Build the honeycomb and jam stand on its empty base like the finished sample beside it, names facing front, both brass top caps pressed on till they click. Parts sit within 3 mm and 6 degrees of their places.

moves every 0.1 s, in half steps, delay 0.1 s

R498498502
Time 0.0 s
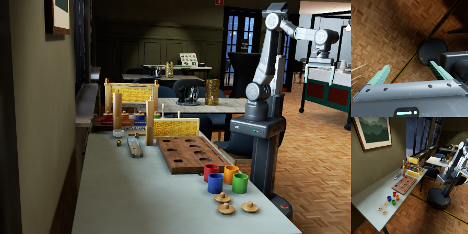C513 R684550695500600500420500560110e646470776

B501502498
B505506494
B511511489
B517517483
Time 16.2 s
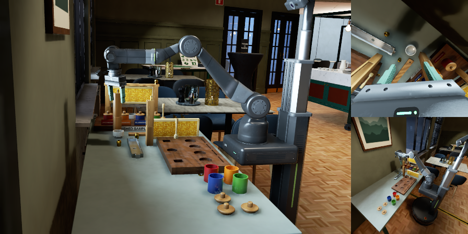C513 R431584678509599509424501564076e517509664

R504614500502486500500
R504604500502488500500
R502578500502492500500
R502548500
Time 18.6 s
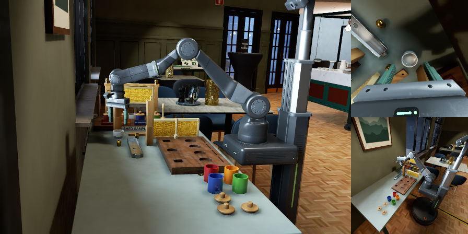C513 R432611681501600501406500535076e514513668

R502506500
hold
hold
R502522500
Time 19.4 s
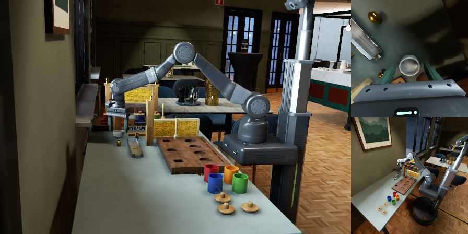C513 R432622681500600500405500532076e512516668

R502508500
hold
hold
hold
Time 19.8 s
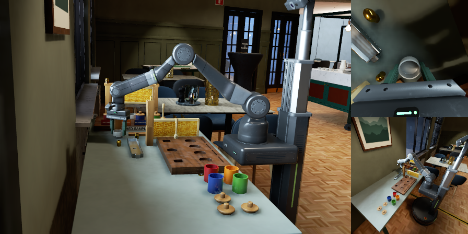C513 R432624681500600500405500532055e511518668

R502494500
R502474500
R502448496
R509420484
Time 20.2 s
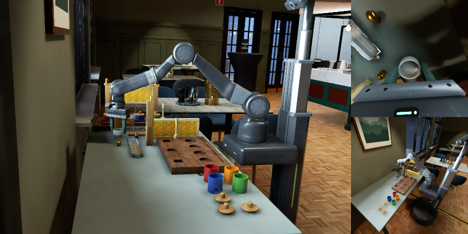C513 R432619681500600500405500532055e512515668

R515400469
R526404443
R538424418
R544450402
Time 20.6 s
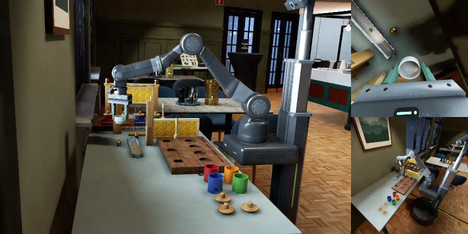C513 R437599669500600500405500532055e522504662

R549470394
R553484392
R559492394
R570496403
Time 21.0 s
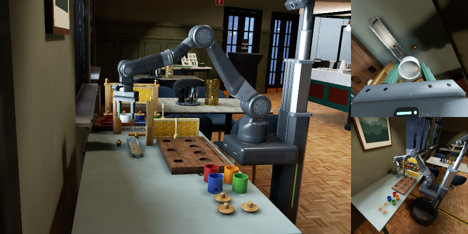C513 R449595645500600501405500532055e532496652

R584496413
R595496426
R601496434
R606498444
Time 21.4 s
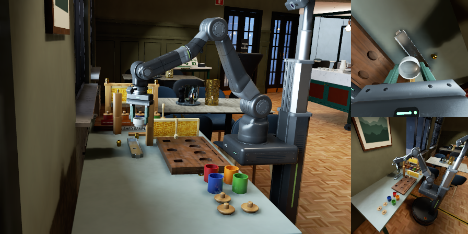C513 R469595628500600500405500532055e546487646

R612502453
R612514459
R604532462
R583558470
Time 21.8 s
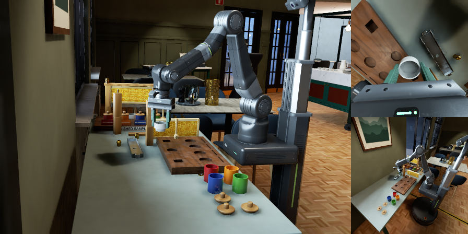C513 R493599618500600500405500532055e560481643

R559576478
R530568489
R510550498
R502526502
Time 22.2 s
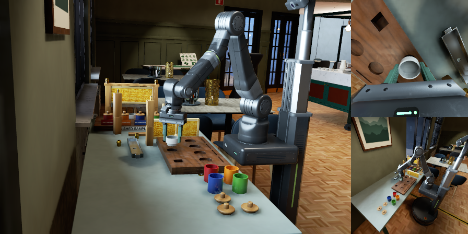C513 R501613615500600500405500532055e557484637

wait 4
R502498502
hold
hold
hold
R502502502
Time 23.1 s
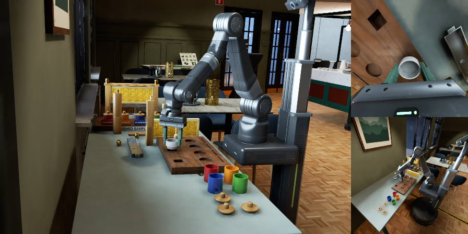C513 R501614615500600500405500532055e556484637

R502508502
R502510502
R502510502
R502508502
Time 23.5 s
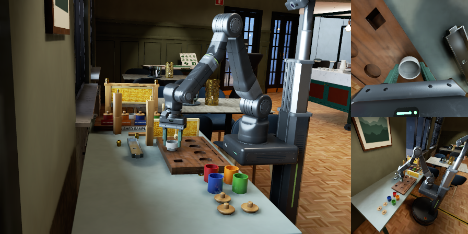C513 R501617616500600500405500532055e555485636

R502508502
R502510502
R502510502
R502508502
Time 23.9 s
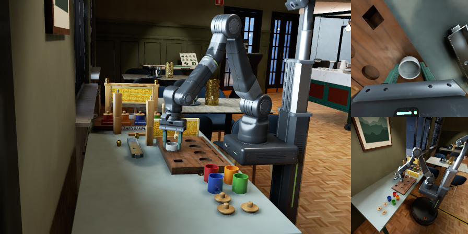C513 R501619616500600500405500532055e554486635

R502504502
hold
hold
R502498502
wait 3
R502498500500500500514
hold
hold
R500498502
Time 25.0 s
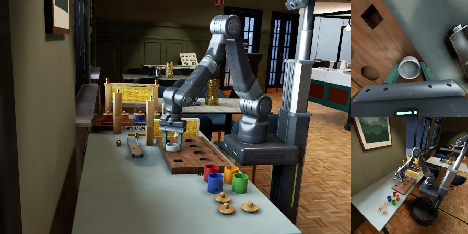C513 R501619616500600500405500532055e553487635

hold
hold
R502492502
R502472502
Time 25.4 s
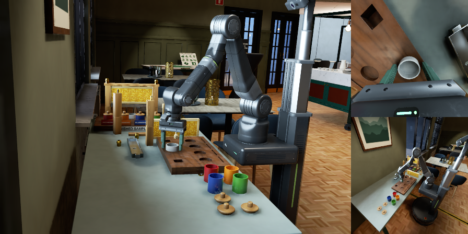C513 R501619616500600500405500532069e554486635

R502446506
R505418524500496500500
R506404548500494500460
R509414578498494500460
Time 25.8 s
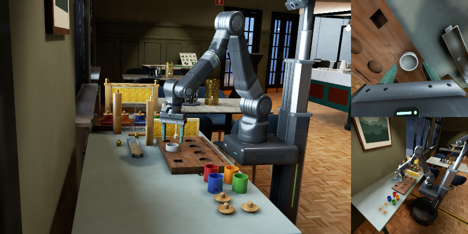C513 R501608618500600500405500531069e560481641

R512434601500492500460
R513454613500490500500
R513468619502490500474
R513480623502490500500
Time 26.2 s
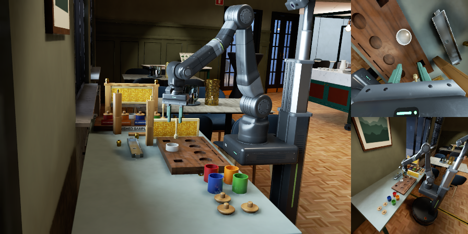C513 R503593638500600499403500525030e571474656

R513488625502488500500
R513494625502488500500
R513498625502488500500
R513502625502488500500
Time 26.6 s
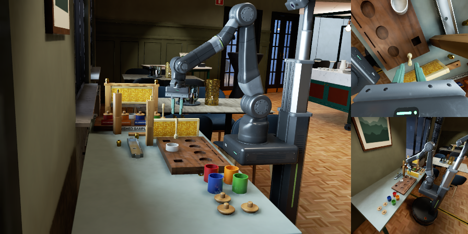C513 R506589669500600499401500516026e577471668

R513502625502488500500
R513502625502486500500
R513502625502486500500
R513502625502488500500
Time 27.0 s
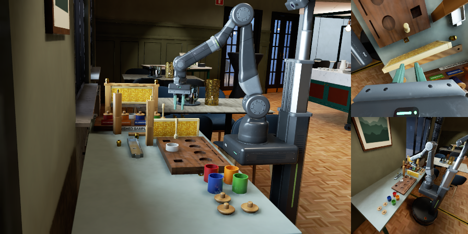C513 R508590696500600499400500506026e575471675

R513502625502488500500
R513502625502486500500
R511502625502486500500
R511504625502488500500
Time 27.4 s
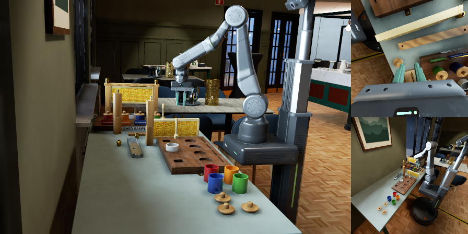C513 R511590724500600499400500496026e570474685

R513506625502490500500
R513508625502490498500
R513514625502490498500
R511524623502490500500
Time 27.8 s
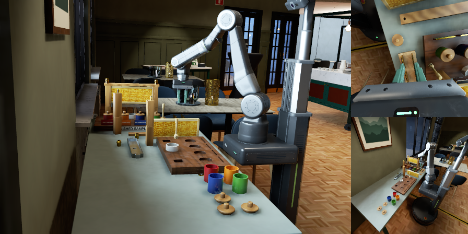C513 R513591751500600499401500488026e563479699

R511538615502490500500
R510558597502492500500
R507570572502494500500
R504564540
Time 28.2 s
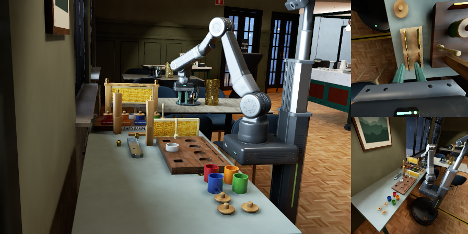C513 R515601775500600499402500481026e556488715

R501546514
R500522500
hold
hold
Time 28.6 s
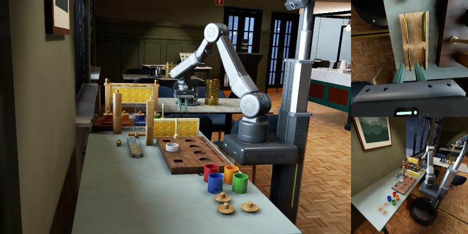C513 R515610778500600500402500480026e553492718

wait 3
R502500496
hold
hold
R502522498500498500500
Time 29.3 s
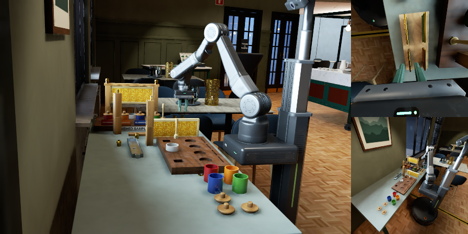C513 R515610778500600500402500480026e553491718

R502544498
R502552500
R502544498500500502474
R502526498
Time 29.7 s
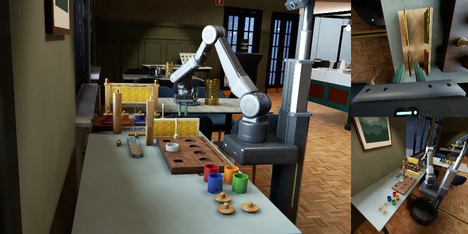C513 R515619778500600500402500480026e550496722

hold
hold
hold
hold
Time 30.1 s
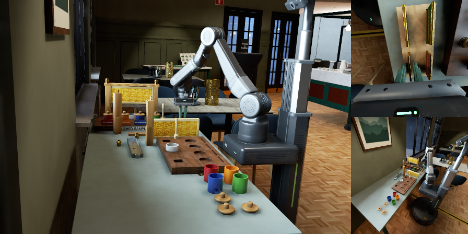C513 R515621778500600500402500480004e549496723

R500494498
R500474498
R502448494
R505420478
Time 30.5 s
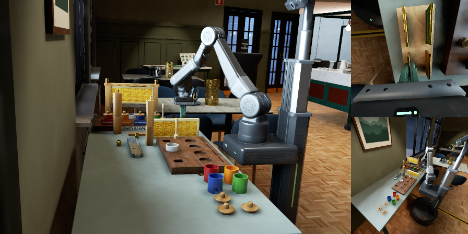C513 R515618778500600500402500480004e552494720

R510404456
R515410427
R518430403
R521452389
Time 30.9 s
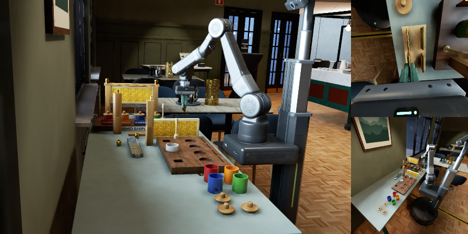C513 R518599766499600500402500480004e562481705

R523468381
R523480379
R523486377
R523492377
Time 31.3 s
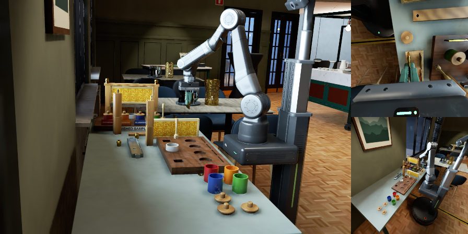C513 R523592740500600500402500480004e574473688

R523498375
R523500375
R521500377
R523502377
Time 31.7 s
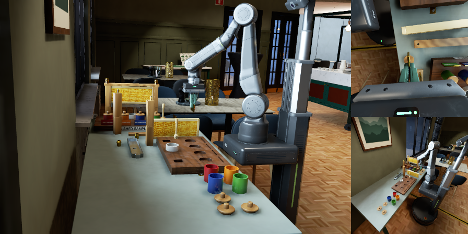C513 R528592713500600501402500480004e587469676

R523502377
R521500375
R521500375
R521502377
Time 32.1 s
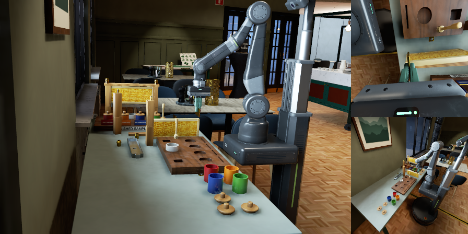C513 R534592686500600501402500480004e599468671

R521502377498502500500
R521502377
R521502375
R521502375
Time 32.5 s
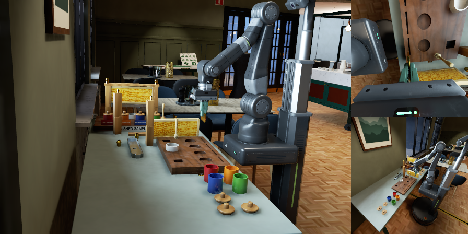C513 R538592662499600501402499480004e603468672

R521500375
R521502375498500498500
R521504375
R521508375
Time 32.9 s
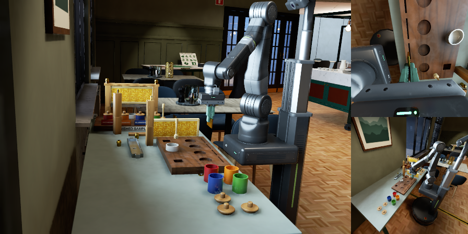C513 R544593632500600501402500480004e597468666

R521512375
R519524377
R519536383
R516556399
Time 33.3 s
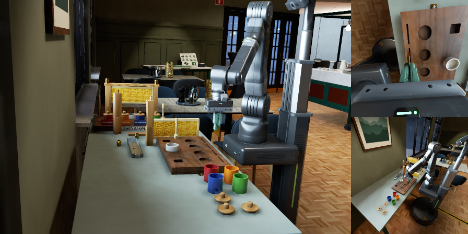C513 R549596608500600501402500480004e592470654

R513574422
R508570456
R503552484
R500528498
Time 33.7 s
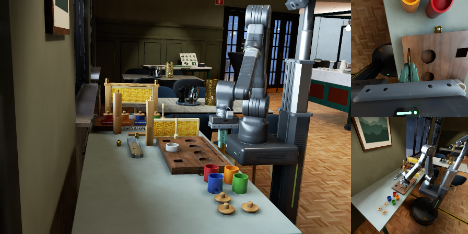C513 R552611591500600501402500480004e586477632

hold
hold
hold
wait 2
R498500504
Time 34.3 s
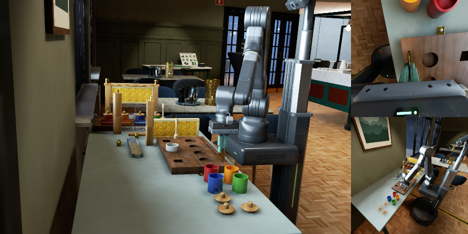C513 R552613591500600500402500480004e585477630

hold
hold
hold
R502500502504500500500
R502502502512500503500
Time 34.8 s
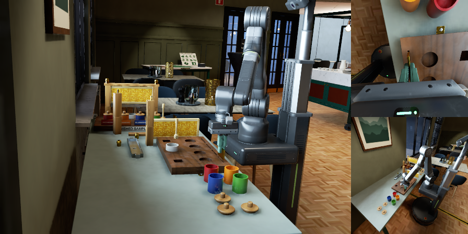C513 R552613591500600501402500480004e585478630

R500504500514500503500
R500508500508500502500
R500508500
R500506498
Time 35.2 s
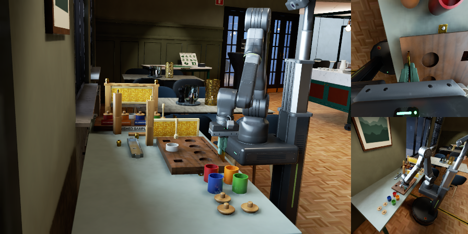C513 R552615591498600508402500480004e585479626

R500504498496500500500
R500504502488500497500
R500506502484500497500
R500508504
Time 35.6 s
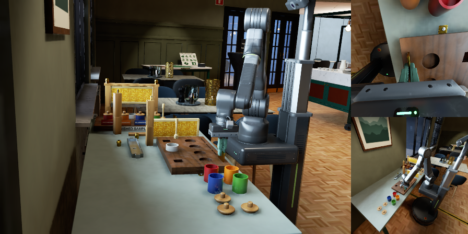C513 R552616591500600501402500481004e584479627

R500508504
R500508502
R500506502
hold
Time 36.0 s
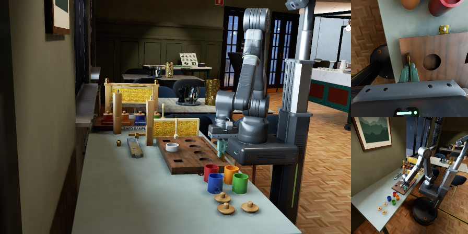C513 R552618591500600501402500480004e584480626

hold
R500502502500500500517
hold
hold
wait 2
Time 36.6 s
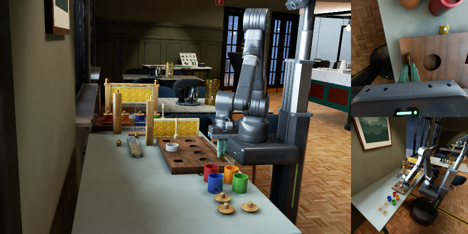C513 R552618591500600500402500481021e583480626

hold
R500490502
R500470502
R500448510
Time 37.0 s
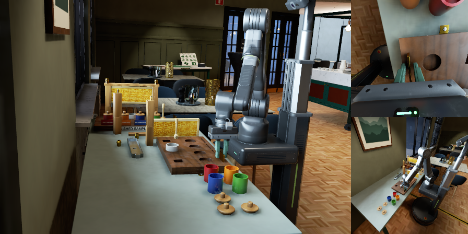C513 R552617591500600500402500480021e584479628

R495426528
R488418552498500500505
R480434583
R473456605
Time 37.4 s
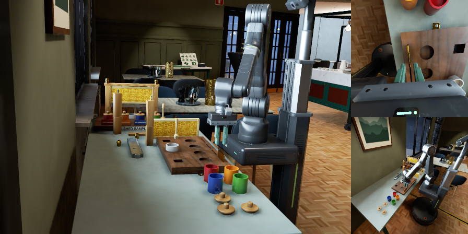C513 R550601599500600499402499480021e590471648

R471472613
R471484617
R471494619502500500500
R471498619
